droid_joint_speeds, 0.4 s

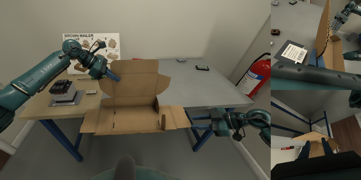R joints -16 50 13 111 -85 65 -64, 394 -300 895, 39 68 -61, -89 45 -8, 38. L joints 69 29 -56 77 -77 76 -51, 551 47 1048, 1 -74 -67, -100 0 -2, 2. Torso joints 417. Base. Head -4 41. Camera 112 -6 1354, 75 -5 -65, -7 -100 0

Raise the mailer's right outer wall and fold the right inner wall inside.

[-0.03, -0.28, -0.11, -0.40, 0.08, -0.11, -0.42, 0.60, 0.00, 0.00, 0.00, 0.00, 0.00, 0.00, 0.00, 1.00, 0.000, 0.000, 0.000, 0.000, 0.00, 0.00]
